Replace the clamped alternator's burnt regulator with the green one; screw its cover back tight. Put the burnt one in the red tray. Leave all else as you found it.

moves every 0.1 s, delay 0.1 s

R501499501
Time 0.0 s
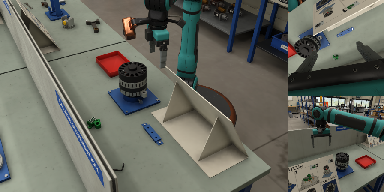C538 R510642491500600500529500404110

R501499502
R500499503 B500501500
R499498505 B499503500
R498498506 B499505500
R498499507 B498506500
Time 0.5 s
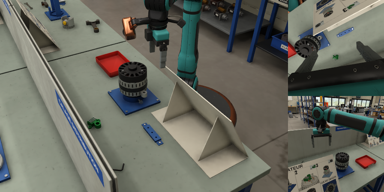C538 R510642491500600500528500404110

R496499509 B498508500
R495499511 B498509500
R495498512 B498510500
R494499513 B498511500
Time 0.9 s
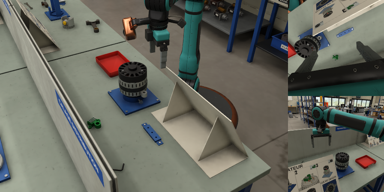C538 R510642491500600500528500404110

R494498514 B497513500
R493499515 B497514500
R492498516 B496515500
R491498518 B496515500
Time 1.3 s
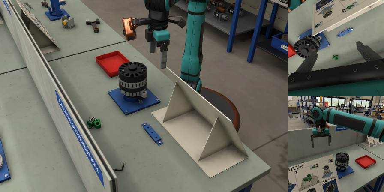C538 R510642491500600500528500404110

R491499518 B496516500
R491499519 B497516500
R491499519 B497517500
R491498519 B496517500
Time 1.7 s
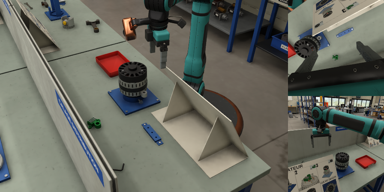C538 R510642491500600500529500404110

R491499519 B496517500
R490499519 B496517500
R490499520 B496517500
R490498519 B496517500
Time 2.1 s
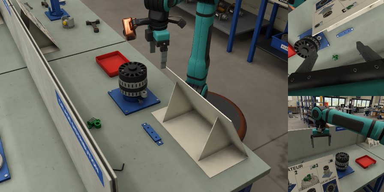C538 R510642490500600500528500404110

R491498519 B496516500
R491499518 B496516500
R492499517 B497515500
R493499516 B497514500
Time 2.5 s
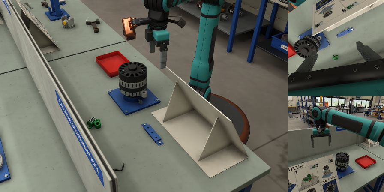C538 R510642491500600500529500404110

R493498515 B497513500
R493498515 B497512500
R494498513 B497511500
R494499512 B498510500
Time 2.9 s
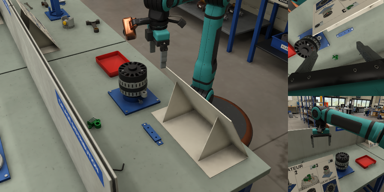C538 R510642491500600500529500404110

R496499510 B498509500
R497499508 B499507500
R498499507 B499505500
R498499506 B499504500
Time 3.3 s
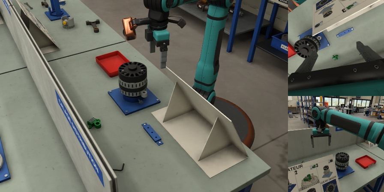C538 R510642491500600500529500404110

hold
R500499503
hold
hold
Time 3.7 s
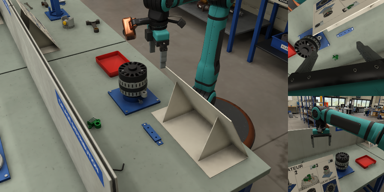C538 R510642491500600500528500404110

hold
R500499502
R496501510500499500500
R491504520500497500500
R484507534500496500500
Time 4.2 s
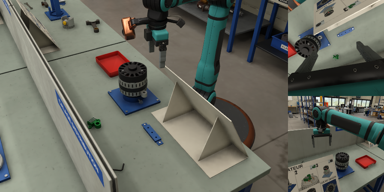C538 R509643493500600500529500404110

R478510546500494500500
R473513555500493500500
R471515559500492500500
R470515561500492501500
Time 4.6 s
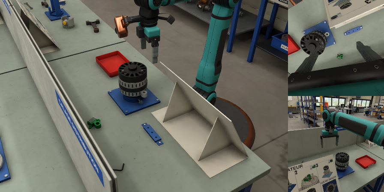C538 R501647508501600500536500407110

R470514561500492501500
R471514559500492501500
R473512554500493501500
R478510543501494501500
